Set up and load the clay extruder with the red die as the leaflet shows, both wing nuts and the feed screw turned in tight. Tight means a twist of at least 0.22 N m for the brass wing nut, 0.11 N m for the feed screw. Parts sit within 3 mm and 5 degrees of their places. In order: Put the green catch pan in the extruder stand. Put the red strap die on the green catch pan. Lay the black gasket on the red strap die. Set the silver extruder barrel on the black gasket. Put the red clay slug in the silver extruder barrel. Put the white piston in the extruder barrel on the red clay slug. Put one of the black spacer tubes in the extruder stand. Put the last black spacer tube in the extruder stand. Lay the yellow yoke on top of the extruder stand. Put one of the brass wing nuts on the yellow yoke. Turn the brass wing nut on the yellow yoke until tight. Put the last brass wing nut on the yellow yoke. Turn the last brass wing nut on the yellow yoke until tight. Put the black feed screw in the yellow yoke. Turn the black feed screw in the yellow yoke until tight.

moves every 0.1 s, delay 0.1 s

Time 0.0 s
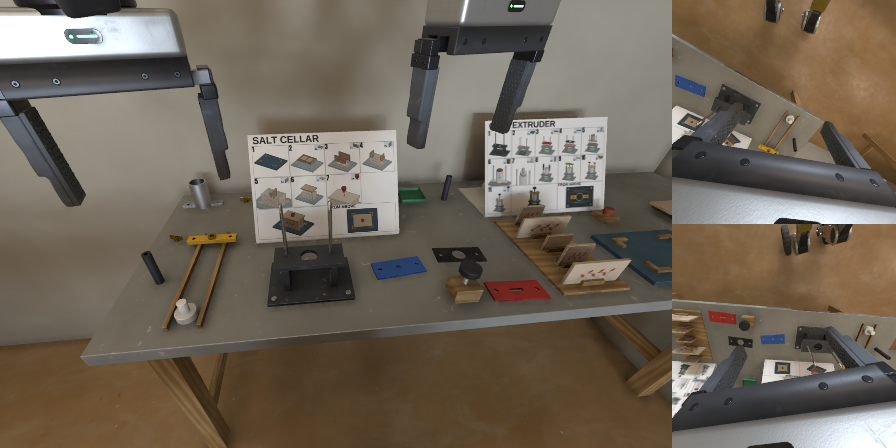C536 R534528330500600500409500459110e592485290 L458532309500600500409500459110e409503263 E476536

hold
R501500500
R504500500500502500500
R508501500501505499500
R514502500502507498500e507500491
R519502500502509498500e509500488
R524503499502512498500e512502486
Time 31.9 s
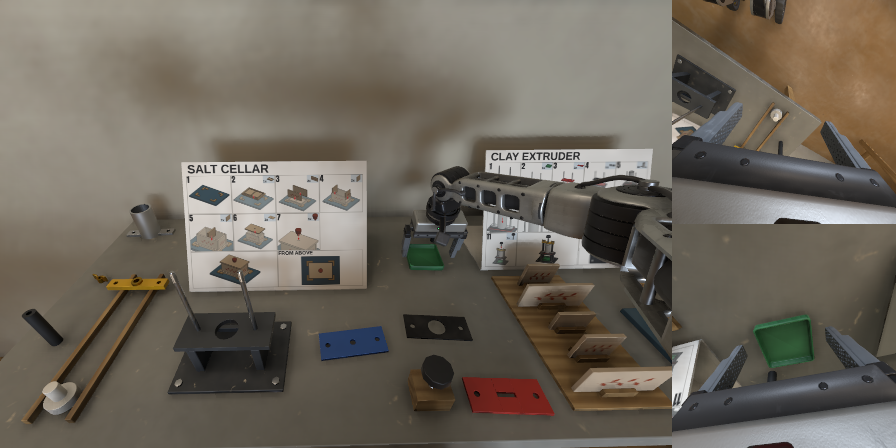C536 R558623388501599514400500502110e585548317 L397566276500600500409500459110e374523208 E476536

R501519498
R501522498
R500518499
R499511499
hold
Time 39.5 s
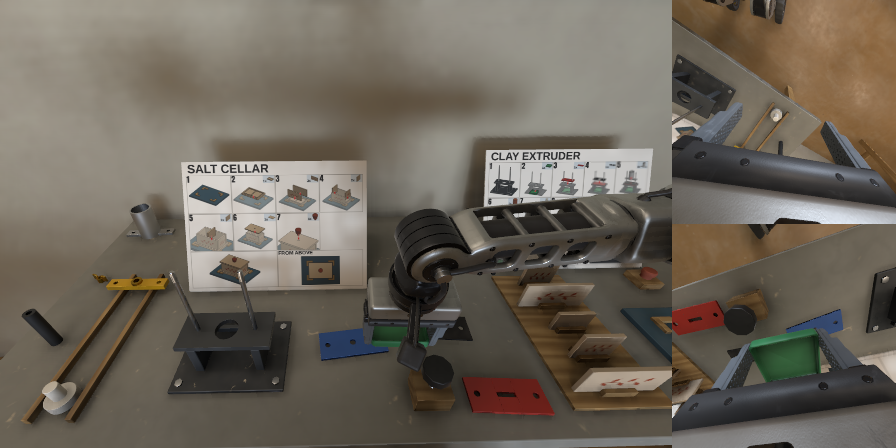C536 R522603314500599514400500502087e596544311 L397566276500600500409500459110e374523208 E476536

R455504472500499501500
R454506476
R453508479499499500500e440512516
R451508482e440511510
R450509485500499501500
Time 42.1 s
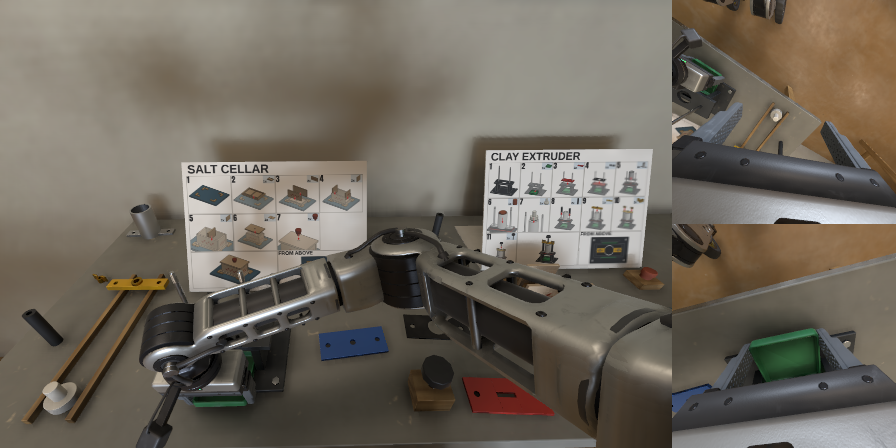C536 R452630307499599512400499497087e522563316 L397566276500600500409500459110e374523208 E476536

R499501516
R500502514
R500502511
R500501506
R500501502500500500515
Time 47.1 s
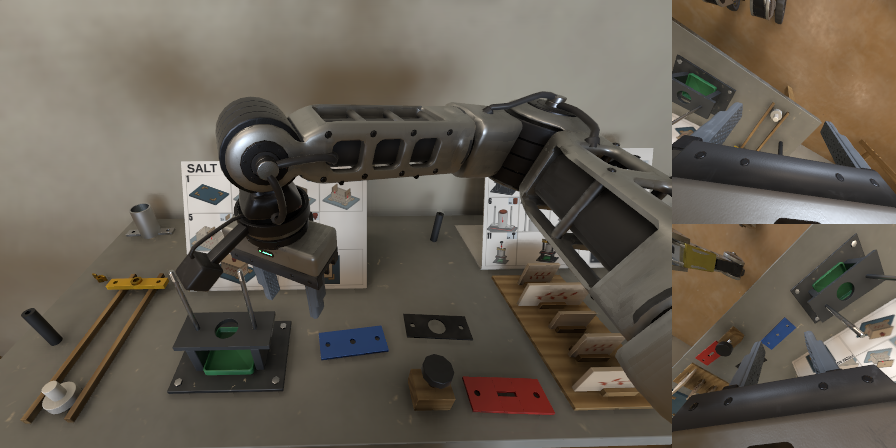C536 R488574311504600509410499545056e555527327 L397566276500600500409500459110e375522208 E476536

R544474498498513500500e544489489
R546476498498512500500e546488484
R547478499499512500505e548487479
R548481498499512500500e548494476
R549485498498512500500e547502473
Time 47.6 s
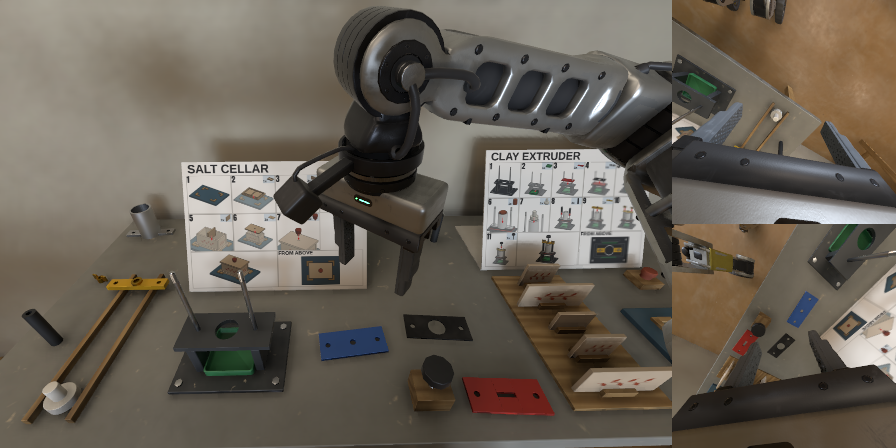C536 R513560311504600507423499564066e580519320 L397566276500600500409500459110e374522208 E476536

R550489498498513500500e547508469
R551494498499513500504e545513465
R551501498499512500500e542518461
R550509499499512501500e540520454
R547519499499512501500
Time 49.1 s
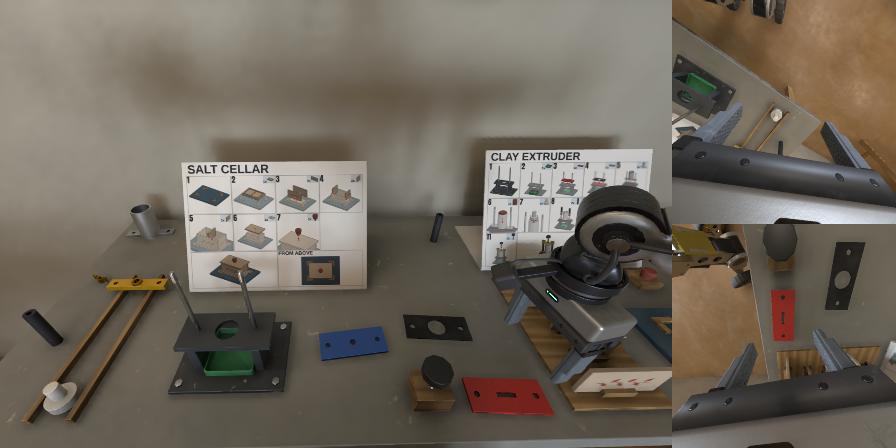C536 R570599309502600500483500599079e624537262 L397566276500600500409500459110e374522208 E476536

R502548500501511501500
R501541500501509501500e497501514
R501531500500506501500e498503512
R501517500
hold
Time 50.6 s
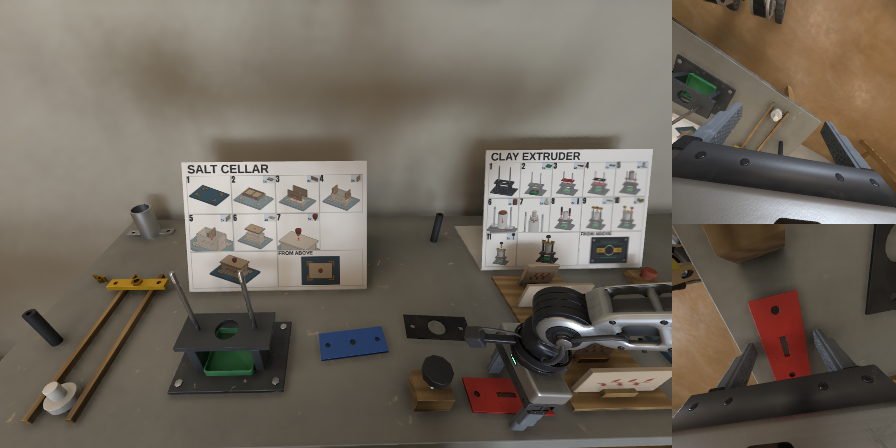C536 R572633308500600500503500600079e621535276 L397566276500600500409500459110e375522208 E476536

hold
R500500500500500500460
R500500500500500500460
R500500500500500500460
R500500500500500500490
R500500500500500500490
R500500500500500500490
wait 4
R499484500
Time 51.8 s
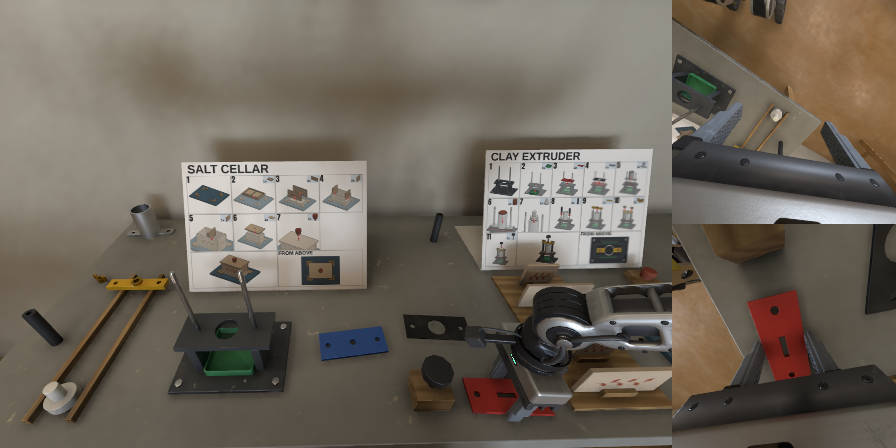C536 R572633308500600500503500600055e621535276 L397566276500600500409500459110e374522208 E476536

R497466501
R493455501500499500500
R488451502
R482451503
R476454503
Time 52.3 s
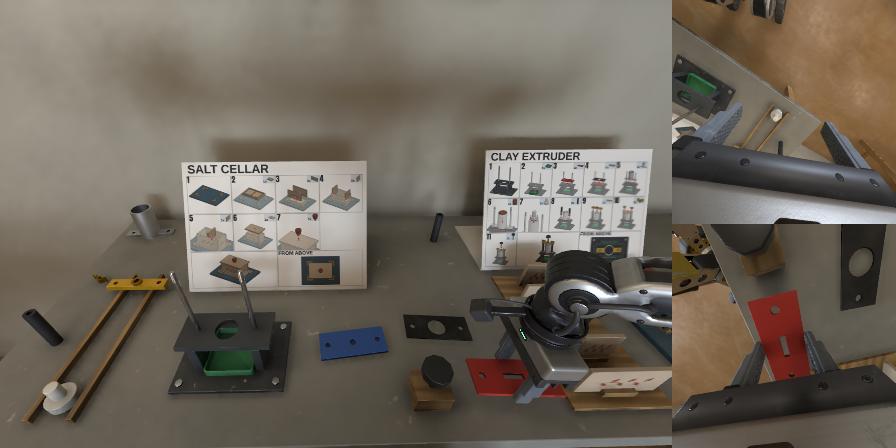C536 R569615309500600500502500600055e623534268 L397566276500600500409500459110e374522208 E476536

R469457505
R463461506500499500500
R459465506
R456468507
R454472508
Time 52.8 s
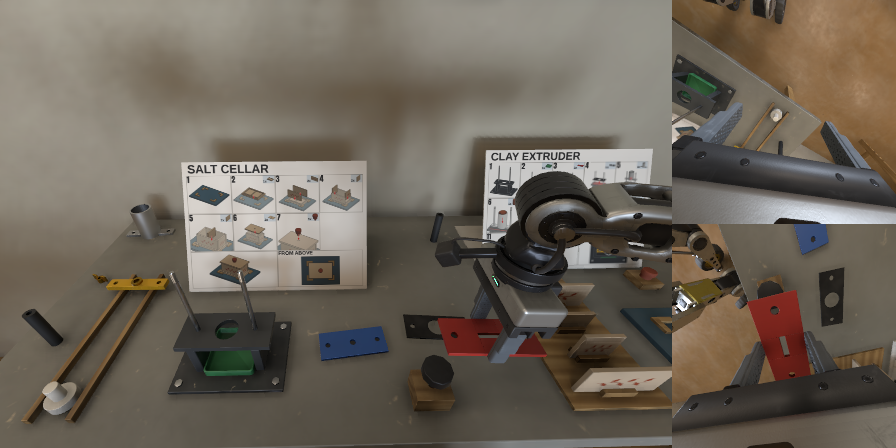C536 R551592311500600500501500600055e618534283 L397566276500600500409500459110e374522208 E476536

R453475508500499500500e463487551
R452478507
R451480508
R450483508
R449484508500499501500
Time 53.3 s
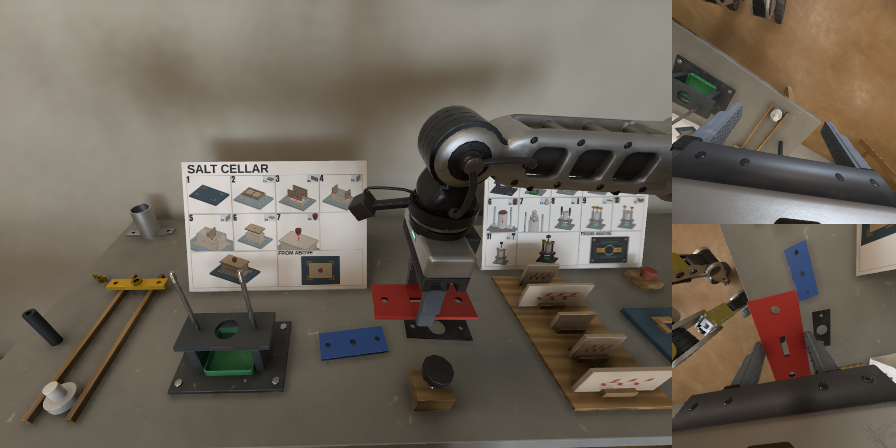C536 R525578315500600500500500600055e597528311 L397566276500600500409500459110e375522208 E476536

R449486508
R449488508e449487520
R448489508
R448490508
R448492508500499500500
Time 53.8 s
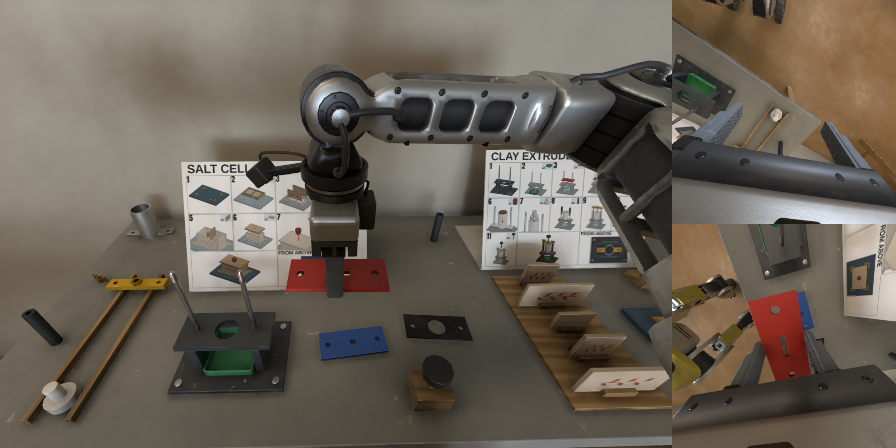C536 R496571320500600500500500600055e568521324 L397566276500600500409500459110e375522208 E476536

R448494509
R447496509
R447498509501499501500
R448502509
R452507508
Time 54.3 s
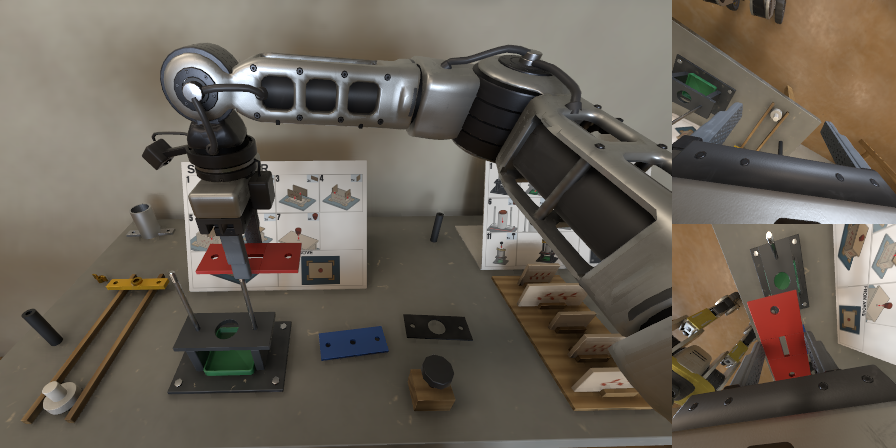C536 R467567324501600500498500600055e538519325 L397566276500600500409500459110e375522208 E476536

R465515506
R480521505
R492515504
hold
hold
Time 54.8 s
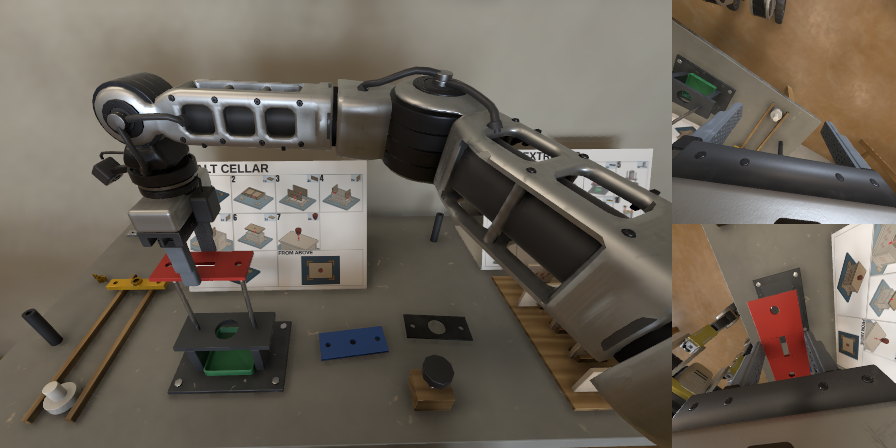C536 R450574326500600500498500600055e522523321 L397566276500600500409500459110e375522208 E476536

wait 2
R500501500
R500503499500499500500
R500505499
R500505500
R500505500
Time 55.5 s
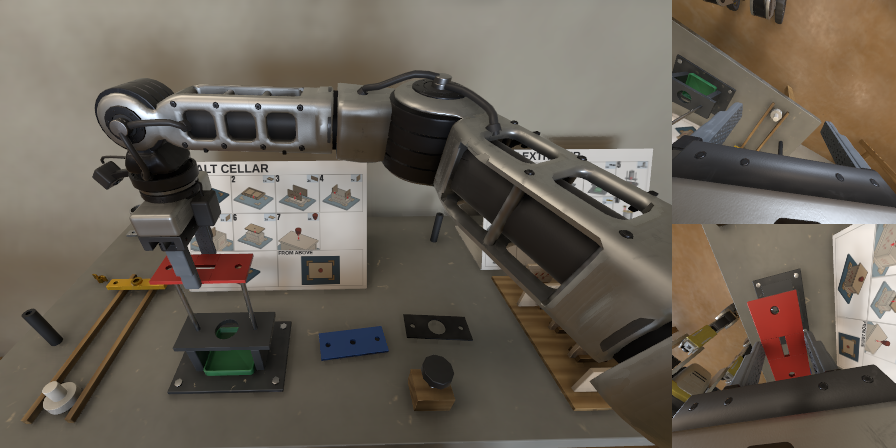C536 R450576326500600500497500600055e522523322 L397566276500600500409500459110e375522208 E476536

R500505500
R500505500
R500505500
R500505500
R500505500
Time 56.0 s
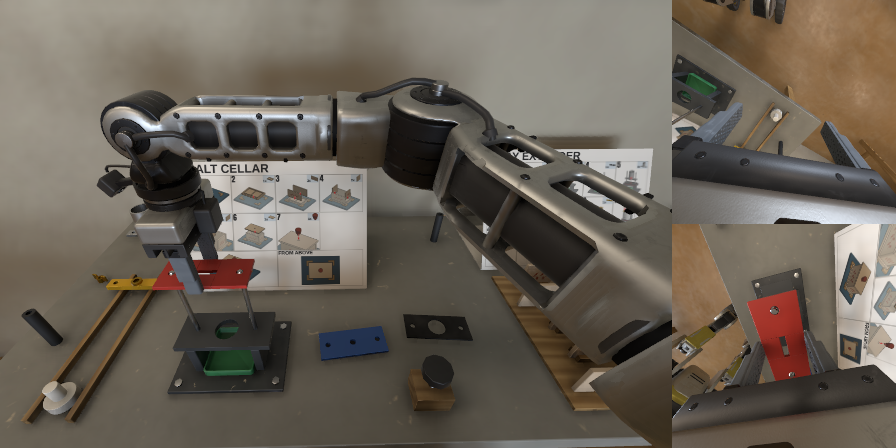C536 R450579326500600500497500600055e522525322 L397566276500600500409500459110e375522208 E476536

R500505500
R500505500
R500505500
R500505500
R500504500
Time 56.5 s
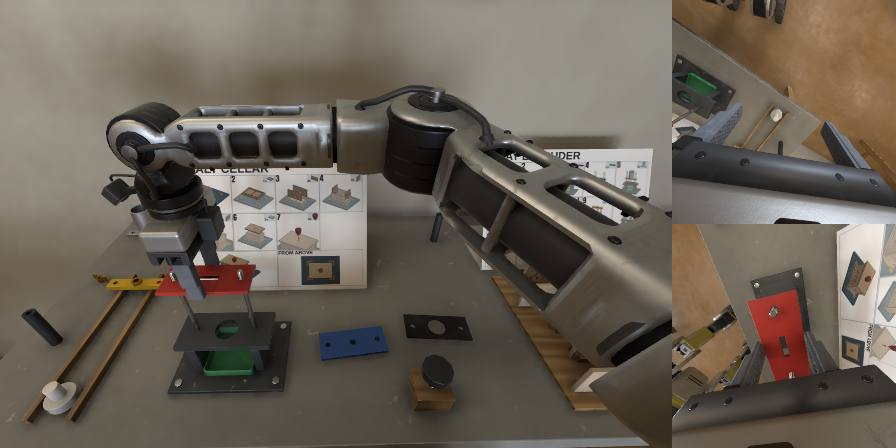C536 R450582326500600500497500600055e522526322 L397566276500600500409500459110e375522208 E476536

hold
hold
hold
R500512500500500500506
R500524500
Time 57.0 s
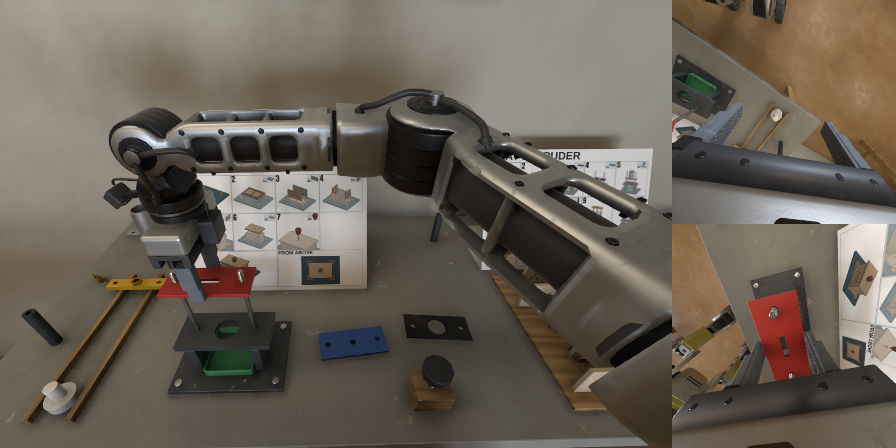C536 R450583326500600500497500600055e522527322 L397566276500600500409500459110e375522208 E476536

R500529500
R500529500
R500530500
R500530500
R500529500
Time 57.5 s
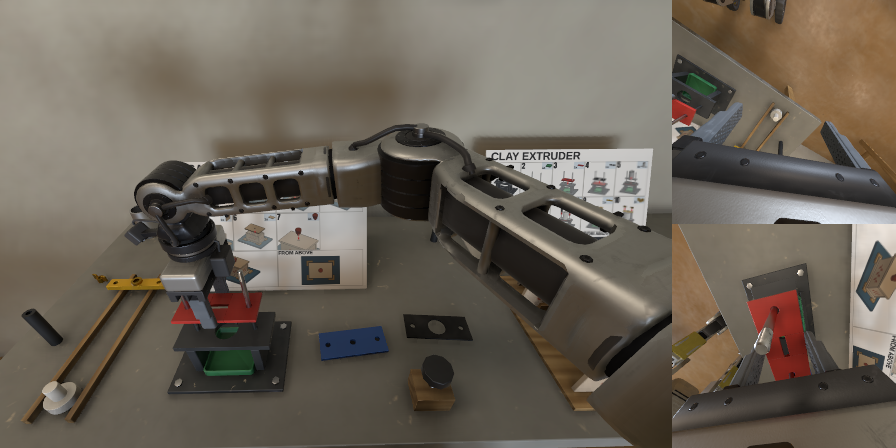C536 R450600326500600500497500600055e522535322 L397566276500600500409500459110e375522208 E476536

R500527500
R500522500
R500515500
R500507500
R500502500500500500515
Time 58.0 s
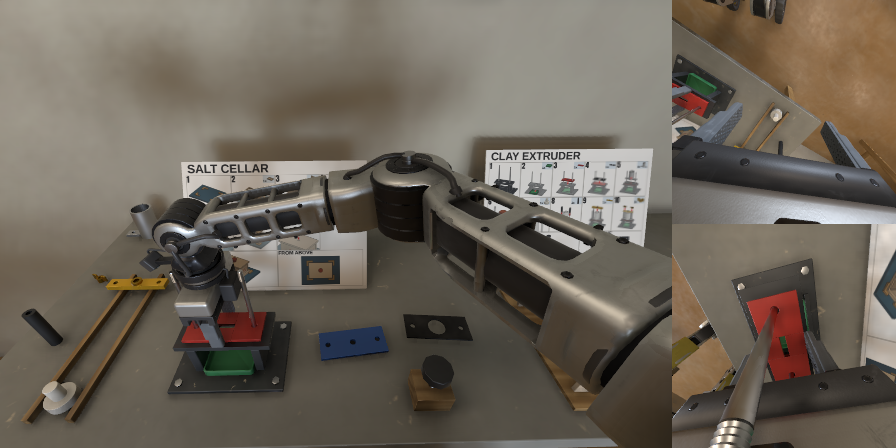C536 R450611326500600500497500600055e521542322 L397566276500600500409500459110e375522208 E476536

hold
hold
hold
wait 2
R500485500
R500469500
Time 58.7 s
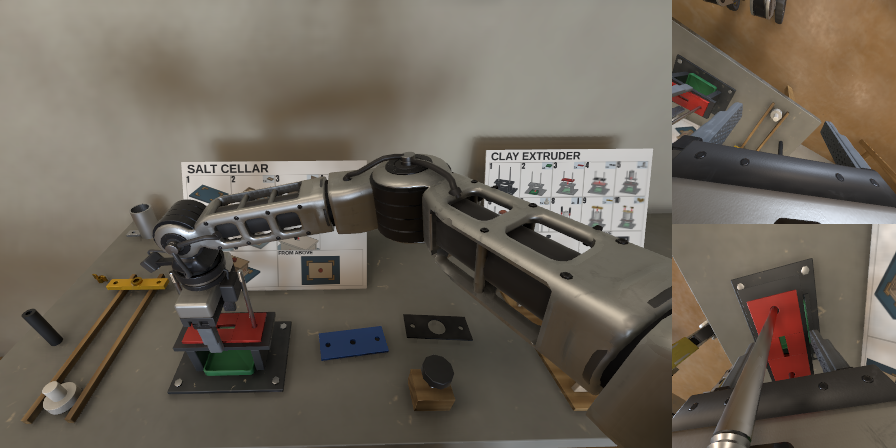C536 R450611326500600500497500600070e521542321 L397566276500600500409500459110e375522208 E476536

R500457500
R500451500e502471501
R500448500
R502448500
R509454502
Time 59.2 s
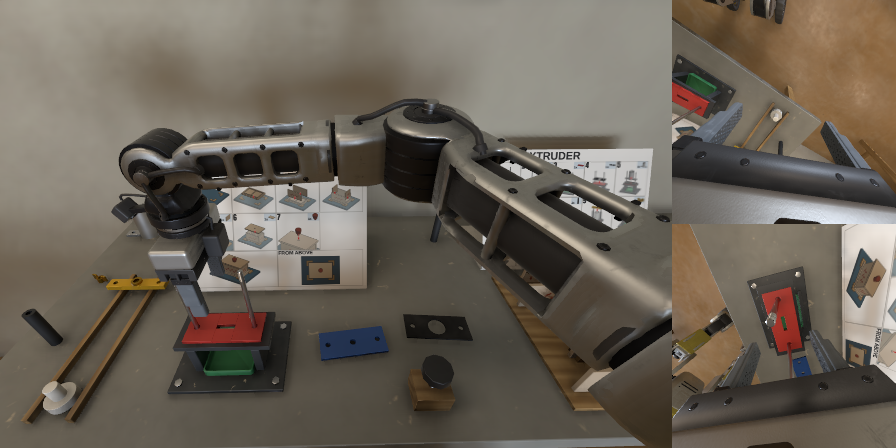C536 R450585326500600501497499600070e522529322 L397566276500600500409500459110e375522208 E476536

R520463503
R534483505
R546502507499501500503
R550513508
R550518508500501499500
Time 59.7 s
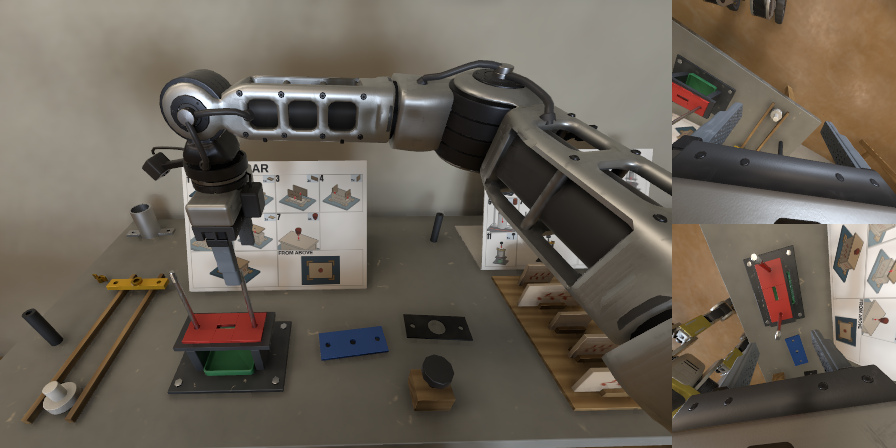C536 R467574329499600500498500600073e537522326 L397566276500600500409500459110e374522208 E476536

R549520508500501499500
R548521507
R548522507500501500500
R547522507500501500503
R547522508500501499500
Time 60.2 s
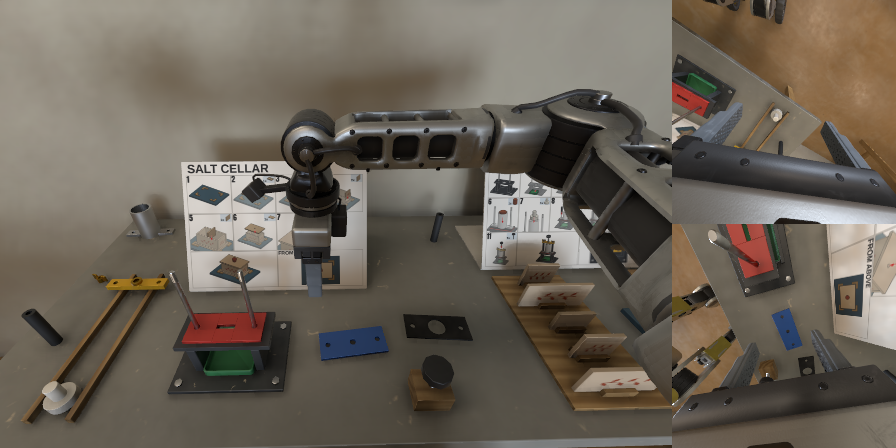C536 R494586333499600501500499600073e564528326 L397566276500600500409500459110e374522208 E476536

R547524508e542509486
R546524507499501500500e541508483
R546524507e538507481
R546526507500501500500
R545527507500501499504
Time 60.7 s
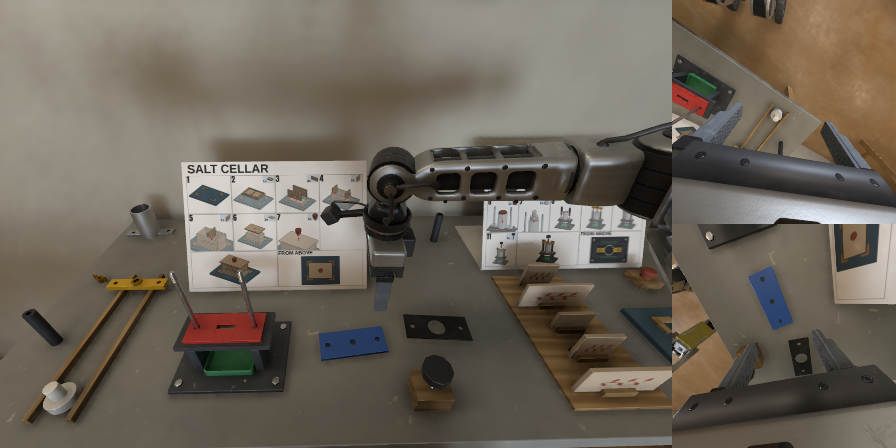C536 R520599338499600500501500600076e587533318 L397566276500600500409500459110e374522208 E476536

R544527507500501499500
R543528507500501500500
R542531506500501500500
R539533506500501500500
R529531505
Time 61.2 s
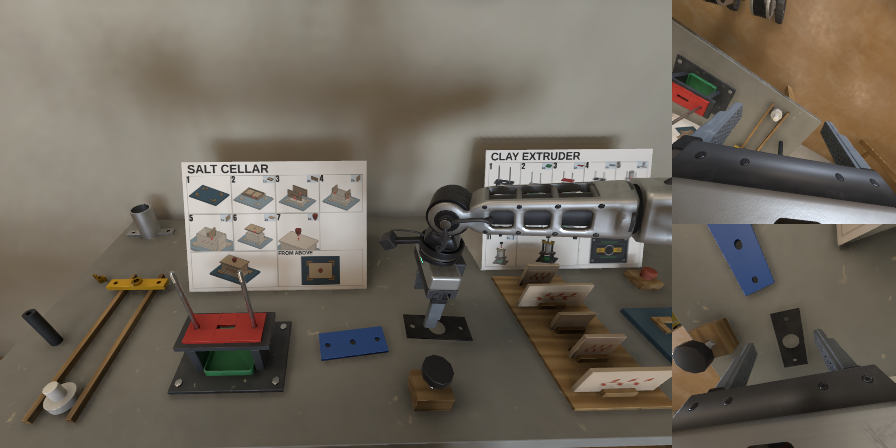C536 R544616341500600500503500600080e602538306 L397566276500600500409500459110e374522208 E476536

R518526503
R509515501
hold
R500500500
hold
hold
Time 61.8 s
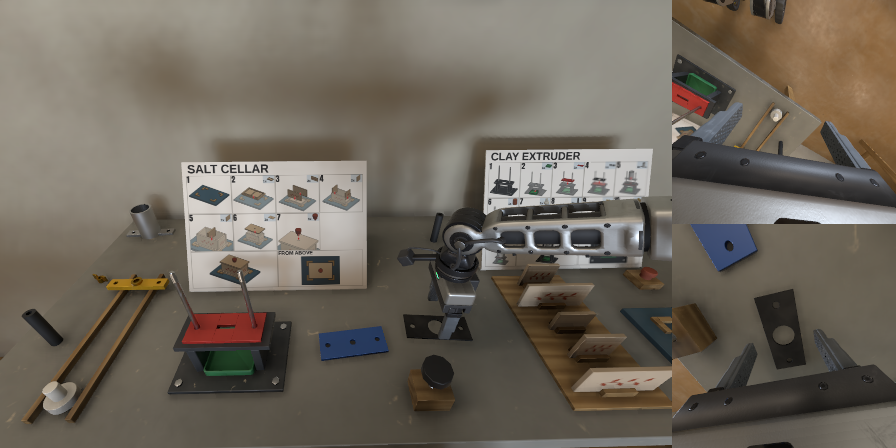C536 R551625342500600500504500600080e604540304 L397566276500600500409500459110e374522208 E476536

R500509499500501500500
R500517499
R500519499
R500517499
R501510500
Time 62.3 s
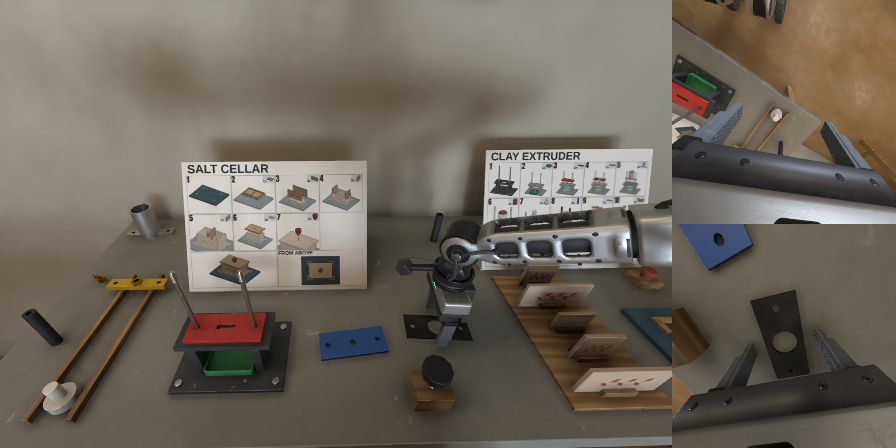C536 R551631342500600500504500600080e603542305 L397566276500600500409500459110e374522208 E476536

hold
R500500500500500500460
R500500500500500500460
R500500500500500500460
R500500500500500500490
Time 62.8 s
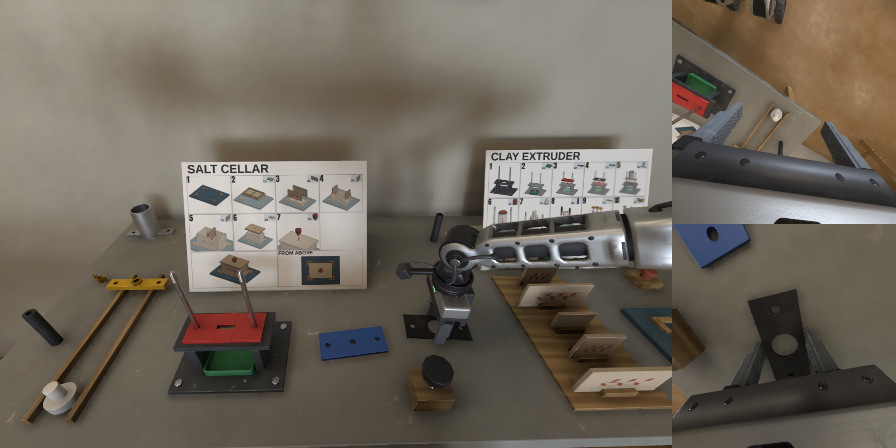C536 R552633342500600500504500600055e602542305 L397566276500600500409500459110e374522208 E476536

R500500500500500500490
R500500500500500500490
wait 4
R498486500
R495470501
R487461502e501487501
R478459503
R470460504500499500500
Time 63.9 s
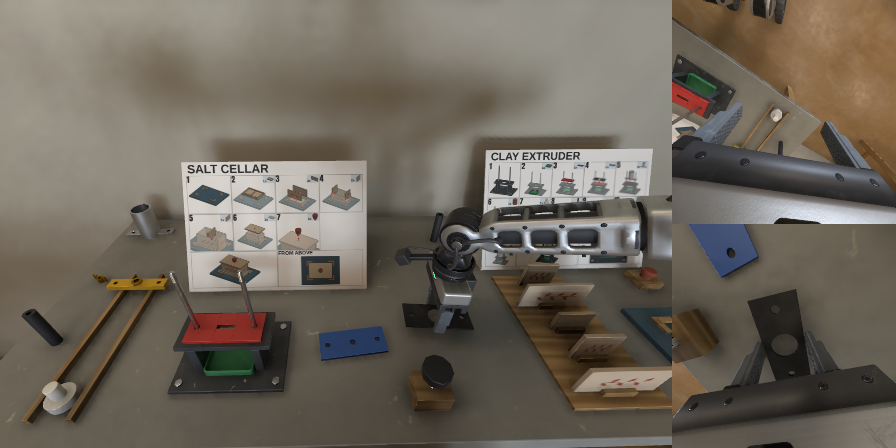C536 R549622342500600500505500600055e603539305 L397566276500600500409500459110e374522208 E476536

R466463503
R463466502500499500500
R462468502
R461469501500499500500
R459470500
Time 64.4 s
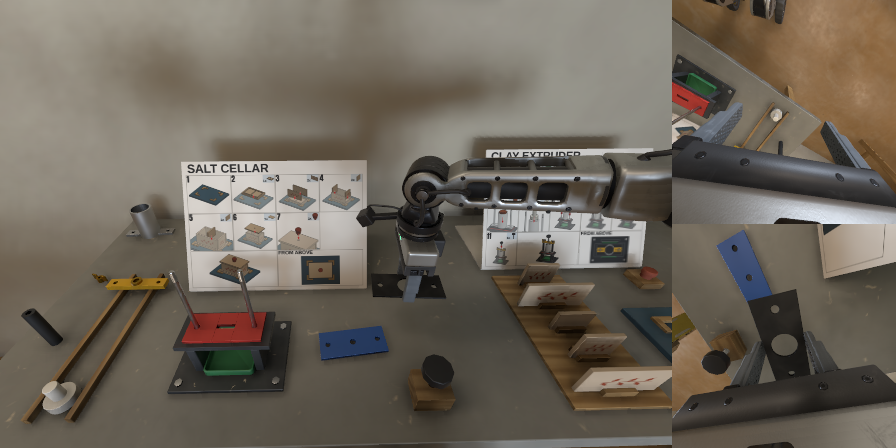C536 R530601344500600500503500600055e594534313 L397566276500600500409500459110e375522208 E476536

R458472499500499500500
R458473498500499500500
R458474496e464485515
R457474495500499500500
R457475494
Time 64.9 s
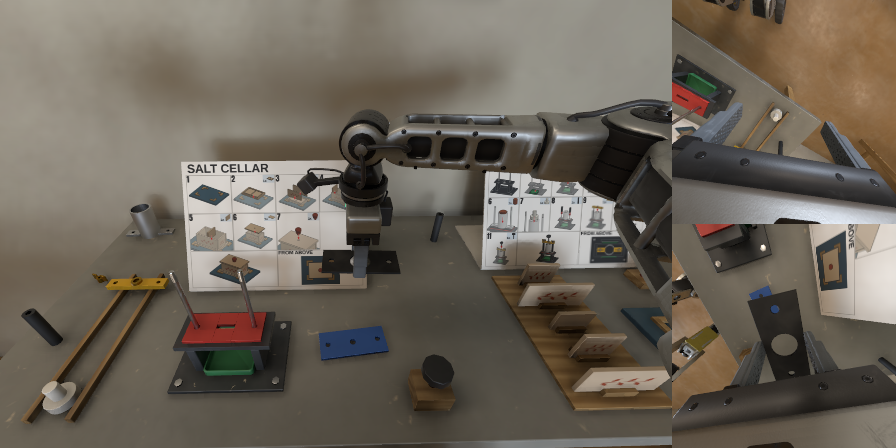C536 R507586343500600500501500600055e576528323 L397566276500600500409500459110e374522208 E476536

R456476493500499501500
R456477491
R456479490500499500500
R456480489
R455482488
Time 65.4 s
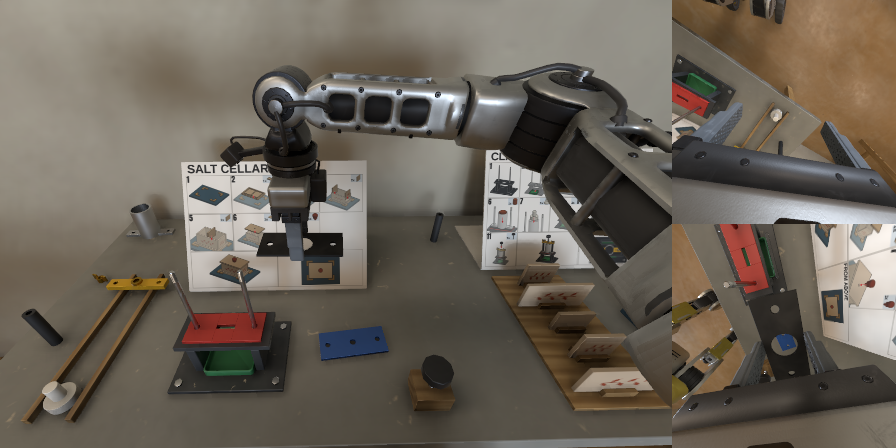C536 R482573338500600500500500600055e553522327 L397566276500600500409500459110e374522208 E476536

R454486486500499501500
R454490484
R456499483501499500500
R461509483501499500500
R475520489
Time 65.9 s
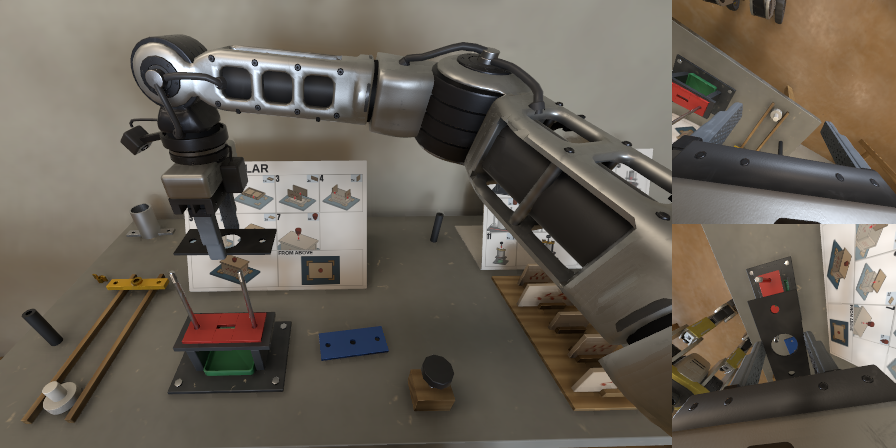C536 R457567330500600500498500600055e529518323 L397566276500600500409500459110e375522208 E476536

R489524495
R497516499
hold
hold
hold
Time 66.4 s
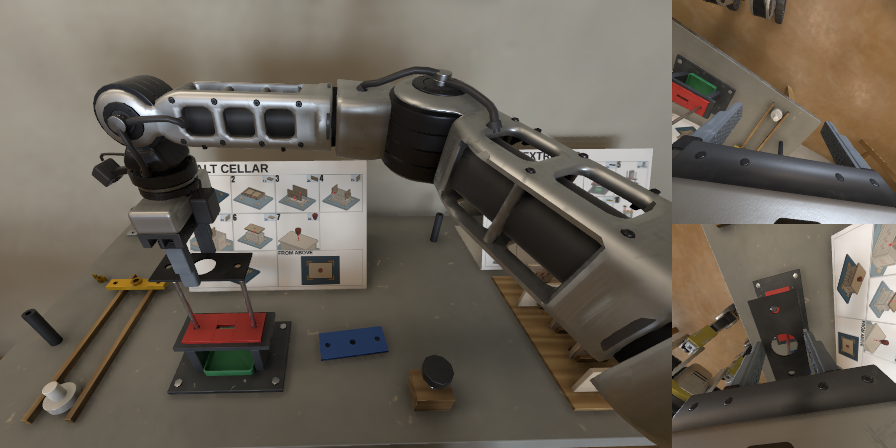C536 R450575326500600500498500600055e522522322 L397566276500600500409500459110e375522208 E476536

hold
R501501500
R501503499
R501505499
R500505500
R500504500
R500504500
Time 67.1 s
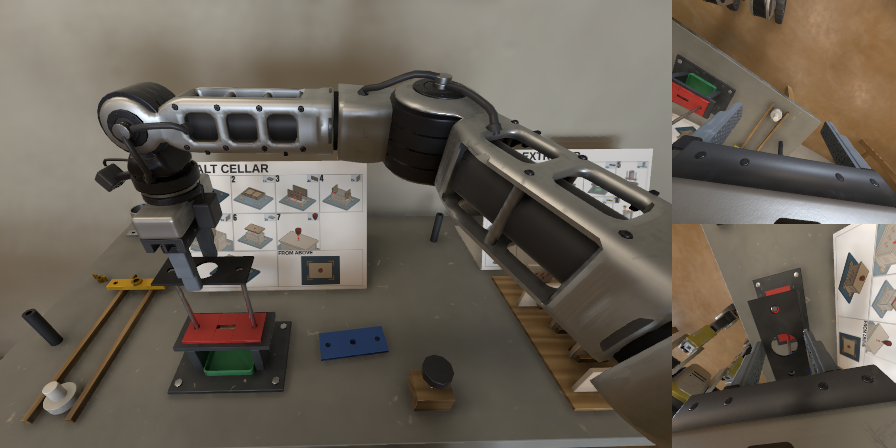C536 R451576326500600500498500600055e523523322 L397566276500600500409500459110e375522208 E476536

R500505500
R500505500
R500505500
R500505500
R500505500
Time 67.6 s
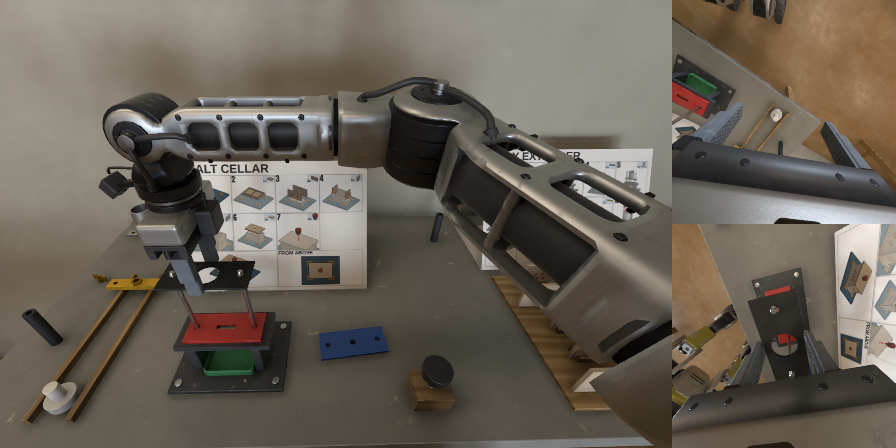C536 R450579326500600500498500600055e523525322 L397566276500600500409500459110e375522208 E476536

R500505500
R500505500
R500505500
R500504500
hold
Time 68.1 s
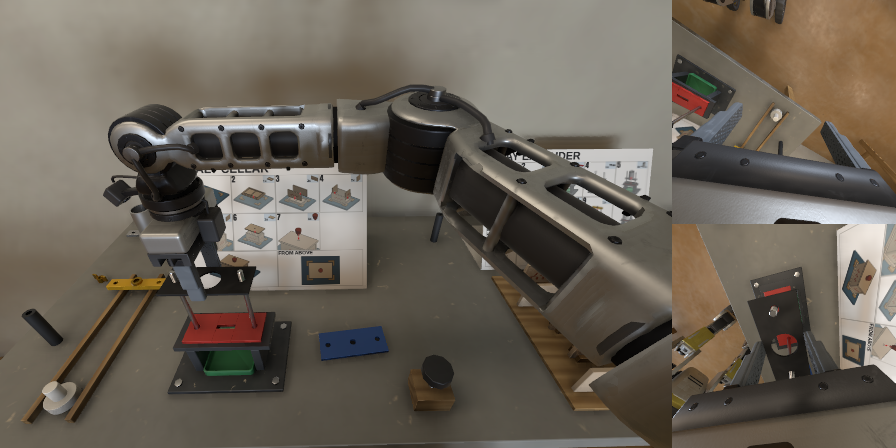C536 R450582326500600500498500600055e523526322 L397566276500600500409500459110e375522208 E476536

hold
hold
R500511500500500500506
R500523500
R500529500
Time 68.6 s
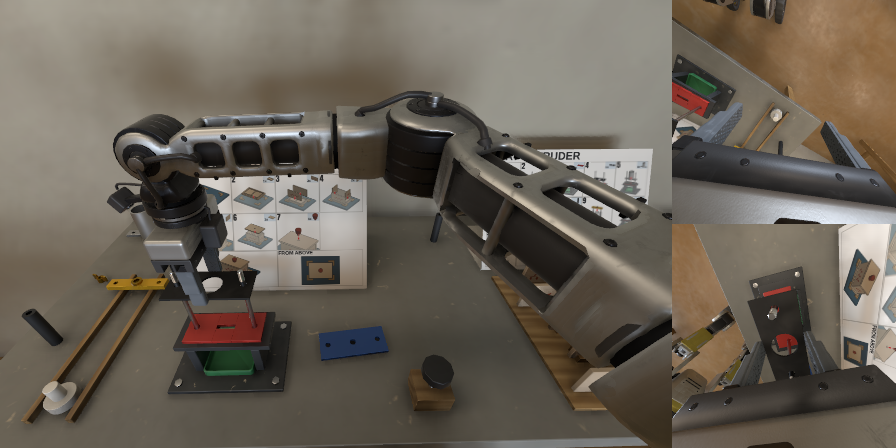C536 R451586326500600500498500600055e523527322 L397566276500600500409500459110e374522208 E476536

R500528500
R500528500
R500528500
R500528500
R500526500
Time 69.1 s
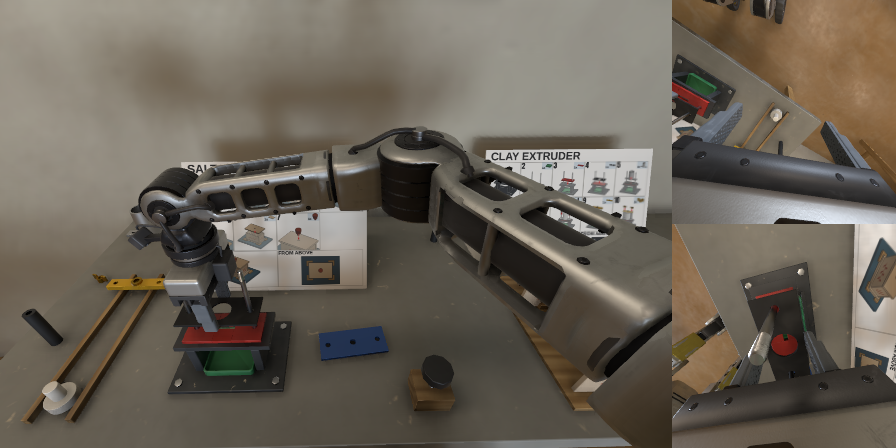C536 R451602326500600500498500600055e522535322 L397566276500600500409500459110e375522208 E476536

R500520500
R500514500
R500507500
R500502500500500500515
hold
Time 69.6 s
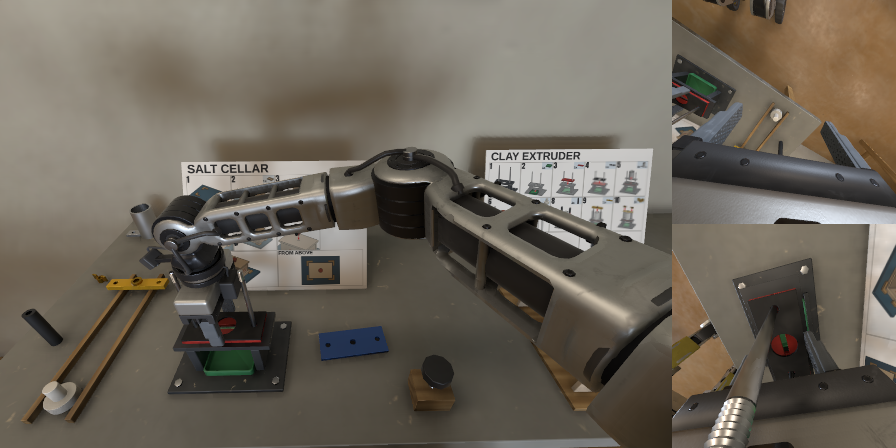C536 R451610326500600500498500600055e521541322 L397566276500600500409500459110e375522208 E476536

hold
hold
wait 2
R500485500e500488501
R500468500
R500456500
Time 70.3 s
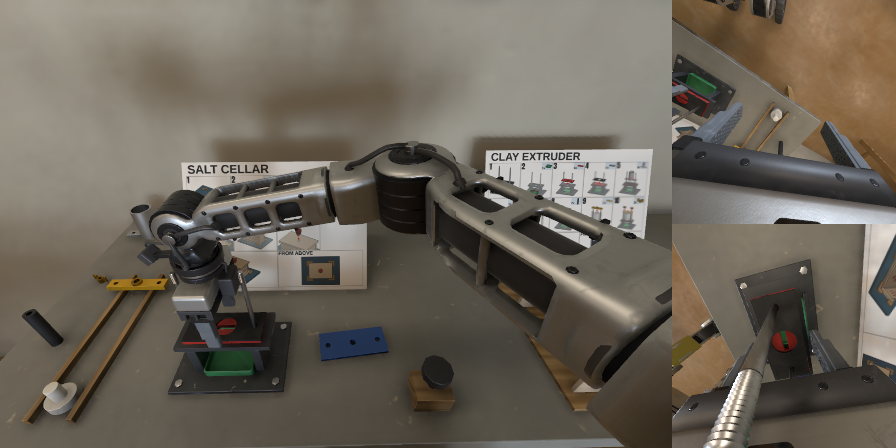C536 R451606326500600500498500600070e521539322 L397567276500600500409500459110e375523208 E476536

R500450500
R500447500
R502447500
R510451499
R521456498
